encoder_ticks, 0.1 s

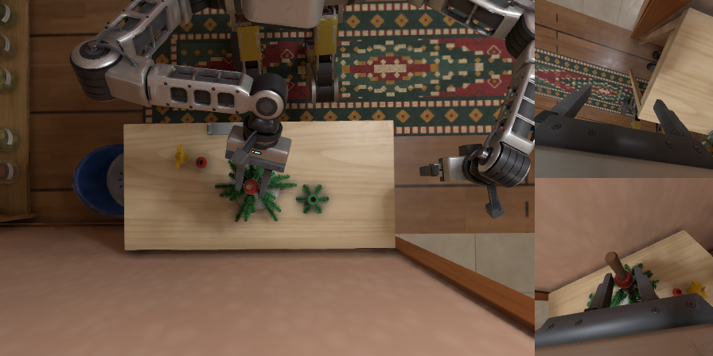R joints 128 29 -97 110 -102 96 95, 481 -116 1013, 70 -23 -67, -31 -95 0, 38. L joints 110 53 -90 83 -79 107 -148, 476 318 922, 0 0 -100, 0 -100 0, 110. Torso joints 221. Camera 478 -62 1836, -1 -2 -100, 7 100 -3
3506,2373,946,3295,884,3138,3125,38,3305,2649,1019,2996,1146,3266,365,110,221

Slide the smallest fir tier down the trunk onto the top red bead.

3513,2369,954,3299,894,3147,3131,38,3305,2649,1019,2997,1147,3266,366,110,221
